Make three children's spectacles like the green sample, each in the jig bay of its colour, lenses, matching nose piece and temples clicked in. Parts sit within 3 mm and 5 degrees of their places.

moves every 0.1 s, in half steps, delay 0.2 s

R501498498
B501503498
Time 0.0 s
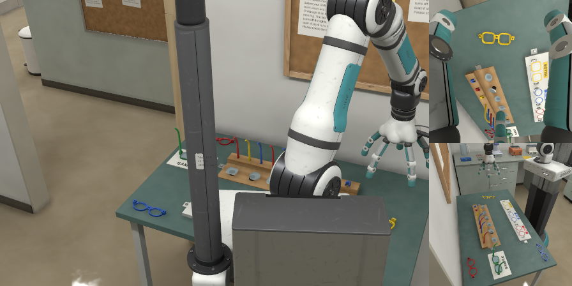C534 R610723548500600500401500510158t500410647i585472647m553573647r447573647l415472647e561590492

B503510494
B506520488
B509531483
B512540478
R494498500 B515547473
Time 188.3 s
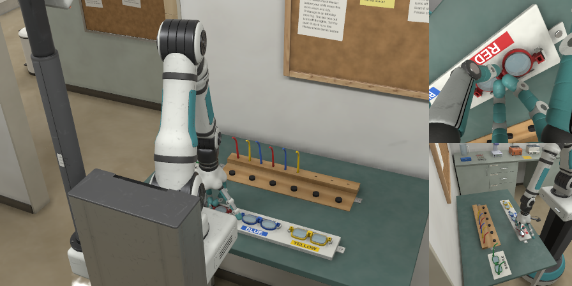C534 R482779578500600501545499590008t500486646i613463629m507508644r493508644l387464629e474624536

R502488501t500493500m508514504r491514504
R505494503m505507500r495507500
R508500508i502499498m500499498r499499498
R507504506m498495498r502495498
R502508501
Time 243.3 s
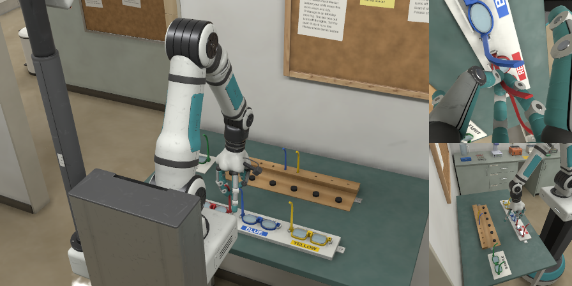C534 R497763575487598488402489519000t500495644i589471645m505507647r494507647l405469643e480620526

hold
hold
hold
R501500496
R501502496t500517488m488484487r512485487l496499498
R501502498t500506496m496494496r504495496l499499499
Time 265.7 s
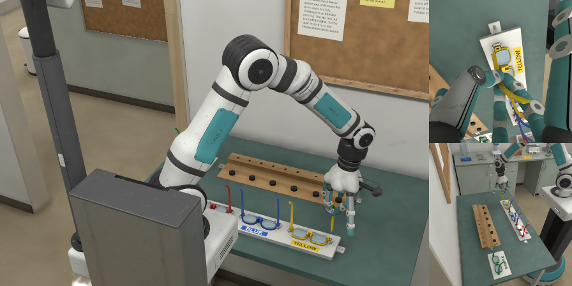C534 R571757540483598494402483508000t500495644i596469642m504505647r493507647l410471645e511628514

Rt499521484m486487488
Rt499521484
Rt499521484
R496498499t499521484
Rt499520484
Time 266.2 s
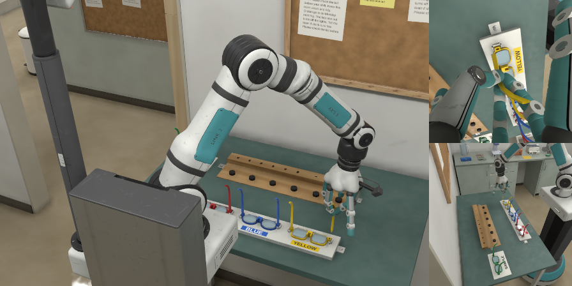C534 R571757541483598494402483508000t500495644i596469642m504506647r493507647l410471645e511628515

Rt499520484r518477478
Rt499521484
Rt498520484
R498502493502498501500t498520484
R492506485502494501500t498520484m487487488
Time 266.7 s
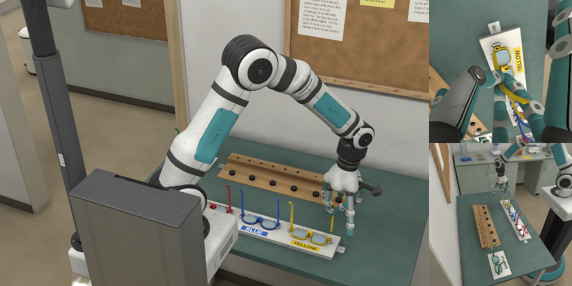C534 R570757541483598494402483508000t500495644i596469642m504506647r493508647l410471645e511628515

R490510485502494501500t498520484r518476477
R496510493500496500500t498520484
R499510498t498520484
R498508499t498520484
R498508499t498520484
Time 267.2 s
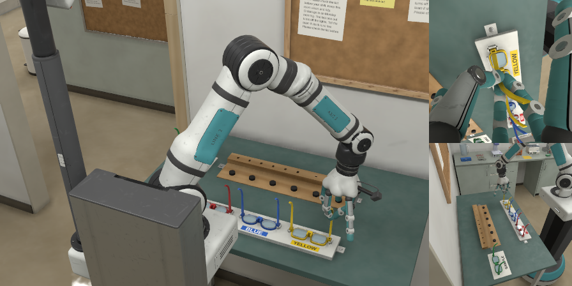C534 R569760538483598494402483504000t500495644i596469642m504506647r493508647l410471645e512628514

R499510498t498520484
R499508498t498520484
Rt498520484
Rt498520484r519476476
Rt498520484
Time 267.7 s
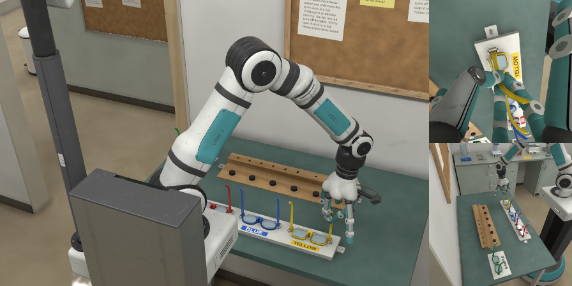C534 R569762538482598494402483505000t500495644i596469642m504506647r494508647l410471645e513629515

Rt498520485
R498502499t498520485m487488489
R498510499499500498500t498520485
R498514499499498498500t498520485r519475476
R498512499t498520485
R496514499t498520485
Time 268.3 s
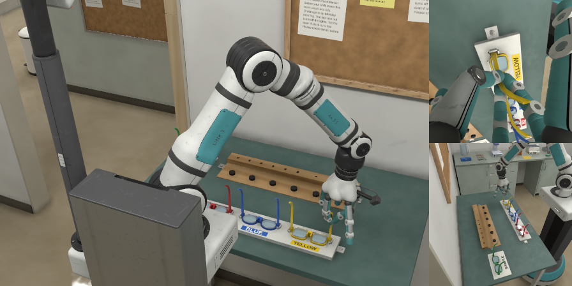C534 R569764539484598493401484504000t500495644i596469642m504506647r494508647l410471645e513630515

Rt498520484
R499506498t498520484r519475475
R499498498t498520485
R499494498t498519485
Rt498520485
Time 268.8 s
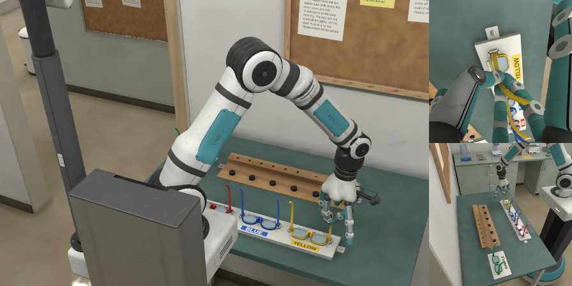C534 R569764539484598493401484504000t500495644i596469642m504506647r494508647l410471645e513630515

Rt498520485
Rt498520485
Rt498520484m488488489
R498496499t498520484
R498492499t498520484r519474474
Rt498520484
R499496498t498520485m488489490
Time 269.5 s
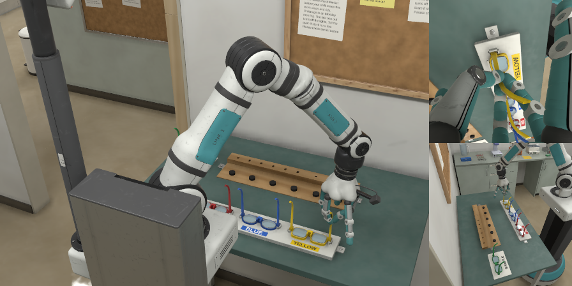C534 R569763539484598493401484504000t500495644i596469642m504506647r494508647l410471645e513630515

Rt498520485
Rt498520485
Rt498520485
R499500498t498520484
R499502498t498520484
R498504499t499511493m494494496r511486489
Rt500500501m500499500r500499500
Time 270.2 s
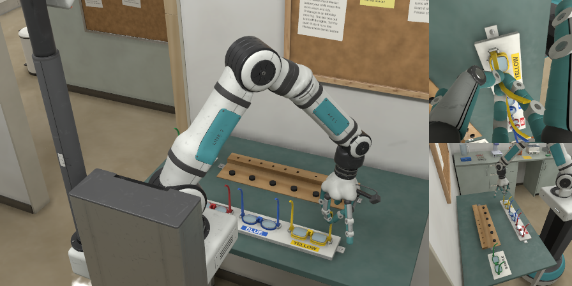C534 R569763539484598493401484504000t500495644i596469642m504506647r494508647l410471645e513629515

Rt500499500m500501500r499500500
Rm500500499r500500499
R499498498t500500499m500500499r500500499
Rt500499499m500501499r500500499
Rt500495500i501500499m503504499r498503499l498499499
Rt500488501i509497494m507509499r496506499l488496493
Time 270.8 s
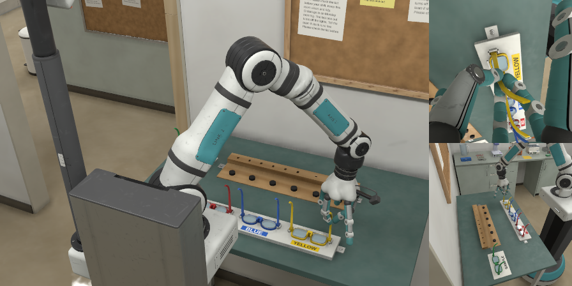C534 R569763539484598493401484504004t500493645i596469642m506508648r492510648l410471645e513630515

Rt500490502i510497493m505508500r497506499l487496492
Rt500494502i509497493m503505500r498504500l487496492
Ri505498496r500501500l488496491
Rl490496492
Ri504498496l495498495
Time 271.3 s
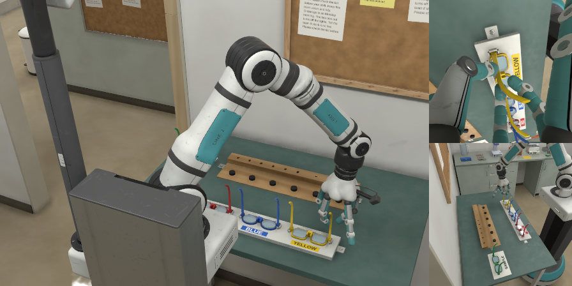C534 R569763539484598493401484504022t500482647i604466637m511515647r489516646l394466635e513629515

Ri504499496l496499496
Ri506498494l496499496
Ri508498493l498499498
hold
R500494506i504499496l498499498
R501486521l496499496
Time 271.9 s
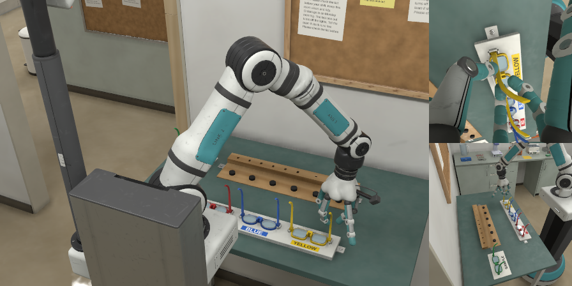C534 R569763539484598493401484504021t500482647i610464632m511515646r489515646l391465633e513630515

R504468540
R506448555
R507432558t500496500m502503500r498503500l498499498
R510420548t500493500m504505500r496506500
R510426532t500490500m506508500r494508500
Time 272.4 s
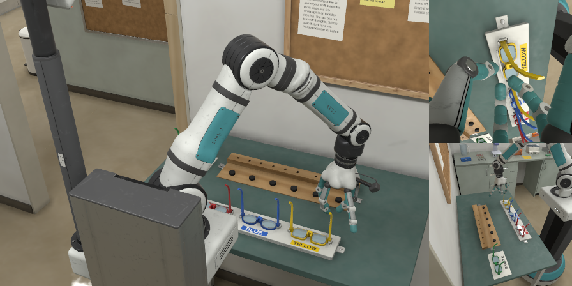C534 R570757547484598493401484504021t500482647i612464630m511515646r489515646l391465633e511629517

R505448518t500489500m507509500r493509500l496499496
R502472507t500489500m507510500r493510500
R500488500t500491500m506508500r494508500
Rt500494500
hold
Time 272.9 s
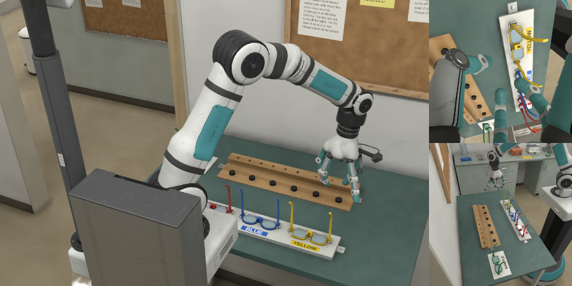C534 R572741556484598493401484504047t500468647i612464629m518525646r482525646l391465633e506626518

hold
Rm501501500
hold
hold
hold
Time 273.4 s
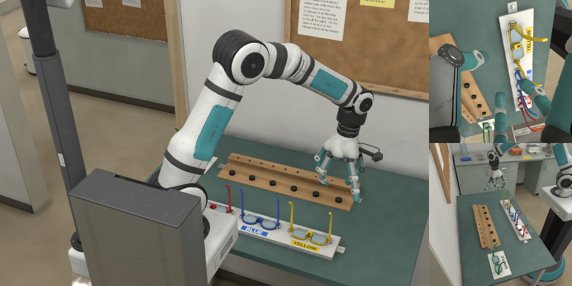C534 R572741556484598493401484504059t500462647i612464629m522530646r478530646l391465633e506626518

hold
hold
hold
hold
hold
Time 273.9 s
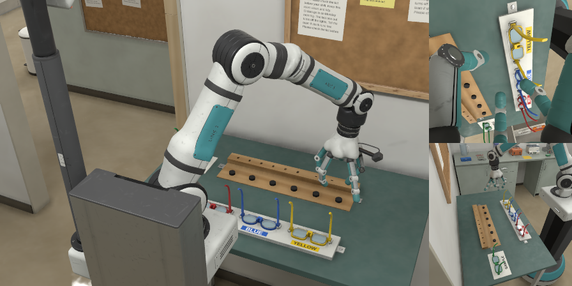C534 R572741555484598493401484504060t500462647i612464629m522531646r478530646l391465633e506626518

done
